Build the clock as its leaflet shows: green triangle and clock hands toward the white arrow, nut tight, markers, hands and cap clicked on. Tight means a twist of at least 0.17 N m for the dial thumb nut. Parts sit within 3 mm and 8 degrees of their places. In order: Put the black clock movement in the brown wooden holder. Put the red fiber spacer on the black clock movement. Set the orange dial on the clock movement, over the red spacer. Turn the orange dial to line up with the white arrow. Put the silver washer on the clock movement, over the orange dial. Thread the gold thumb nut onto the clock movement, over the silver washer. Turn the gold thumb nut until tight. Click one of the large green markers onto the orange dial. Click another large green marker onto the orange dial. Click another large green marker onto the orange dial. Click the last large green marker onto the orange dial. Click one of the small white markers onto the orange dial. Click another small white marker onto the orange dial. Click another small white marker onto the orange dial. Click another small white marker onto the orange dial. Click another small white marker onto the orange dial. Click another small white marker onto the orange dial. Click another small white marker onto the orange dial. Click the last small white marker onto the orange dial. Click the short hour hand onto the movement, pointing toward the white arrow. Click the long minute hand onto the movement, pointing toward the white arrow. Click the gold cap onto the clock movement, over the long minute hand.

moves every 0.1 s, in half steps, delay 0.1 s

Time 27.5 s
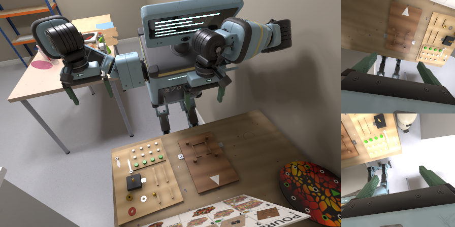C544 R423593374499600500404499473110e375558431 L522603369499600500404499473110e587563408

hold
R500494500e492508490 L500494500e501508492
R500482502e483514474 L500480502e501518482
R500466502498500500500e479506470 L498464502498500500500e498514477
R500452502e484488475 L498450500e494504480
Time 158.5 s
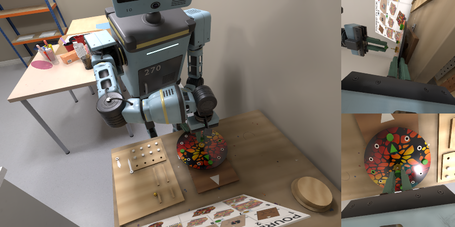C544 R524647365500600499404500472016e444596361 L510661386545501411500600501006e528668499

R597512523
R562526515
R530536505
R507534498
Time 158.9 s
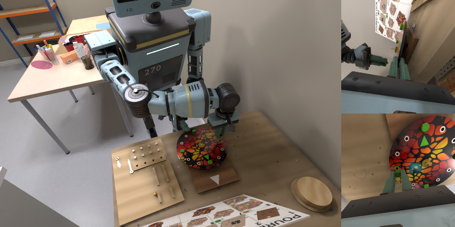C544 R542651370500600500404500472016e464596371 L510661386544501410500600501006e528668499

R501522498
R499512498
R499506498
hold
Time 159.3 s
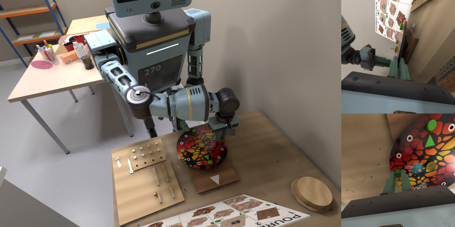C544 R542655370501600500404501472016e465599372 L510661386545501410500600501006e528668499

R500502500
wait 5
R500502500
R500504500
R500508500
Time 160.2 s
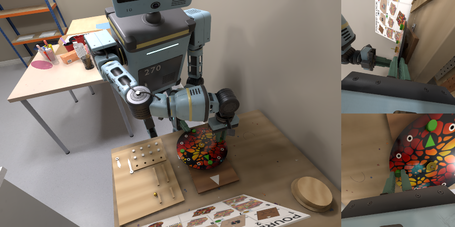C544 R542656370501600500404501472016e465599372 L510661386545501410500600501006e528668499

R500508500
R500508500
R500508500
hold
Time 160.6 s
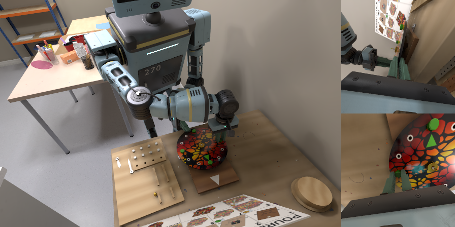C544 R542657370501600500404501472016e465600373 L510661386545501410500600501006e528668499

hold
R500512500
R500520500
R500522500
R500518500
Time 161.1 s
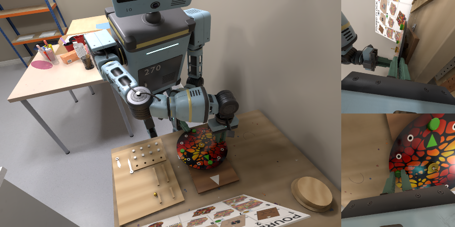C544 R542658370501600500404501472016e465600373 L510661386545501410499600501006e528668499

R500506500
R500496500
R500494500
hold
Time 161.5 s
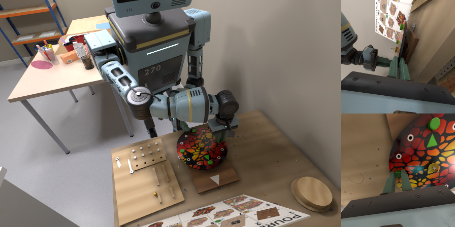C544 R542658370501600500404501472016e465600373 L510661386545501411500600501006e528668499

hold
R500500500
R500502500500500500510
R500502500
hold
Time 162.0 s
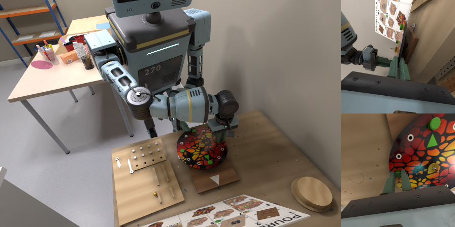C544 R542658370501600500404501472022e465600373 L510661386545501411500600501006e528668499

hold
R500500500
R500488500
R496474499
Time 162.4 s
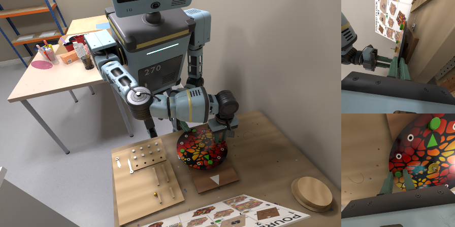C544 R542658370501600500404501472026e465600373 L510661386545501411500600501006e528668499

R480462498
R457458495500500500497
R421472493
R390492492499498502500
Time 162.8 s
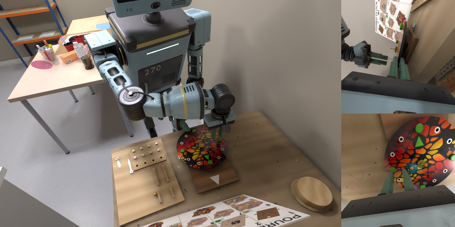C544 R536649369501600499404501472023e460597369 L510661386545501410500600501006e528668499

R374502489
R374502489502498501500
R373502491
R373500491501498502497
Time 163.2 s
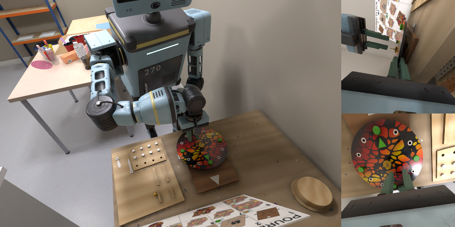C544 R509649367501600499404501471023e436597359 L510661386545501410500600501006e528668499

R371500490501498502500
R376504489
R394514491502498501500
R418524494
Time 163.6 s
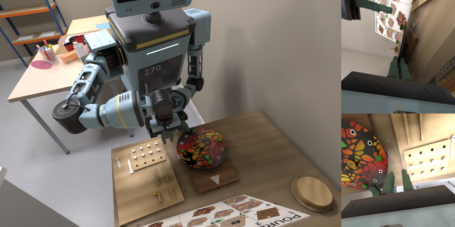C544 R482650365501600499405501470020e408597358 L510661386545501410500600501006e528668499

R451534498501498502500
R478540497
R494532498
R498520499
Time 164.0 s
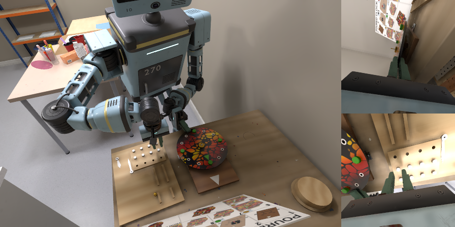C544 R473657364500600499405500469020e396599360 L510661386545501411500600501006e528668499

R500512500
hold
hold
R500502500
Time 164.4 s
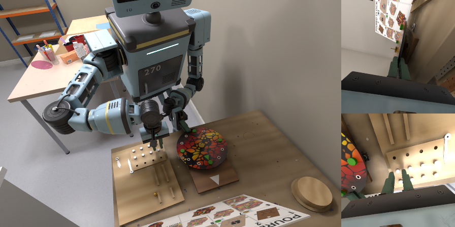C544 R473659364500600499405500469020e396601360 L510661386545501411500600501006e528668499

hold
hold
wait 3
R502514499
R502528499
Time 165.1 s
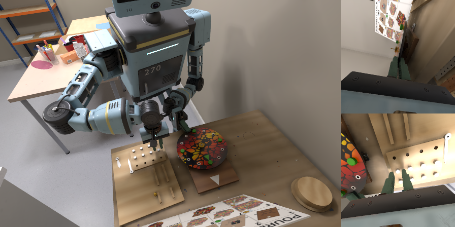C544 R473659364500600499405500469020e396601360 L510661386545501411500600501006e528668499

R500522500
R500506500500500500479
hold
hold
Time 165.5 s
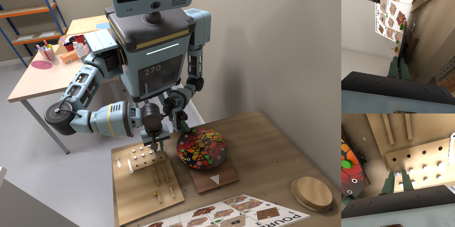C544 R473663364500600499405500469015e397602361 L510661386545501411500600501006e528668499

hold
R500498500
R500488500
R502472501e501482496
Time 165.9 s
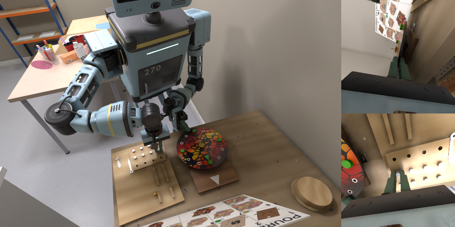C544 R473662364500600499405500469011e397602361 L510661386545501411500600501006e528668499

R513454504500502500500e509476492
R529444513500506500500e531476488
R566458530500518500500
R599482547500528500500
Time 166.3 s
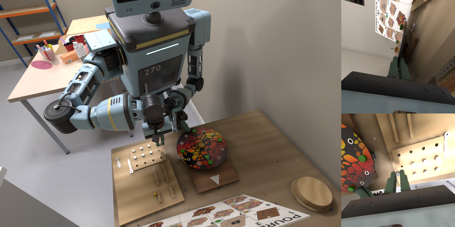C544 R478653366501600499404500473011e399598359 L510661386545501411500600501006e528668499

R613496553500530500500
R608500550500530500500
R581508537500522500500
R551516524501514498500
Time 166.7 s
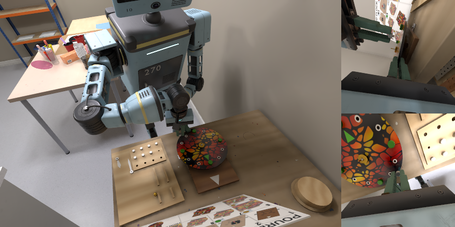C544 R501652377500600500400500494011e424600358 L510661386545501411500600501006e528668499

R524518511
R505516504
R499510498
R501506498
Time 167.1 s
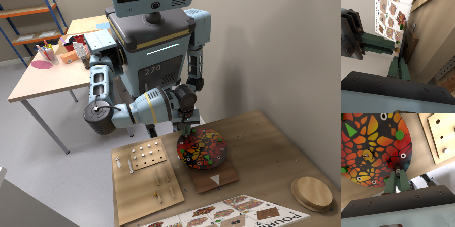C544 R505655379500600500400500499011e431603359 L510661386545501410500600501006e528668499

R500504500
hold
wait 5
R501502498
R501506498
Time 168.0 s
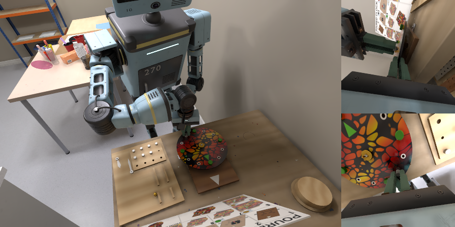C544 R505656379501600500400501498011e431603359 L510661386545501410500600501006e528668499

R500508500
R500508500
R500508500
R500508500
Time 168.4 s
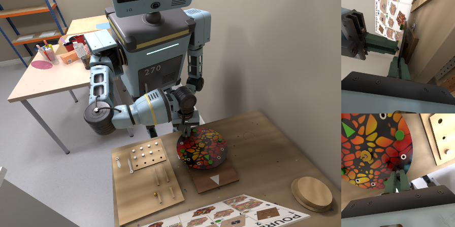C544 R505657379501600500400501498011e431604359 L510661386545501410500600501006e528668499

hold
hold
R500512500
R500520500
hold
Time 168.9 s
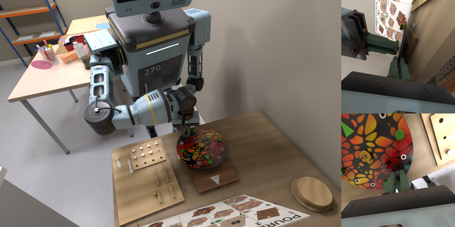C544 R505658379501600500400501498011e431604359 L510661386545501411500600501006e528668499

R501516498
R501506498
R501498498
R501496498
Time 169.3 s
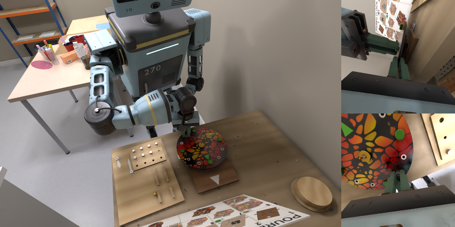C544 R505658379500600500400500498011e431604359 L510662386545501411500600501006e528668499

hold
hold
R501500498
R501502498500500500510
hold
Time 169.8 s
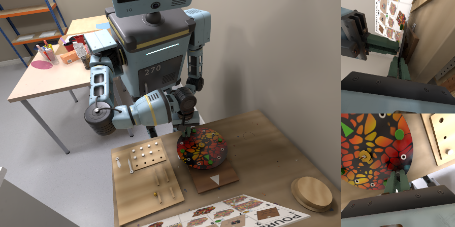C544 R505658379500600500400500498011e431604359 L510661386545501411500600501006e528668499

hold
hold
R499498502
R499488502
R496474499
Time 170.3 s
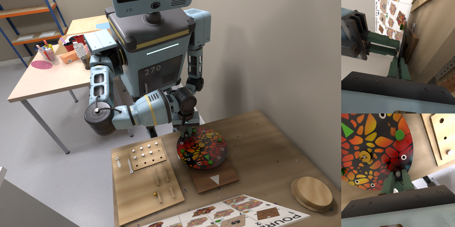C544 R505658379500600500400500498021e431604359 L510661386545501411500600501006e528668499

R478468489500496500500
R456470480500490500500
R424482467500484500500
R399494455499478502500
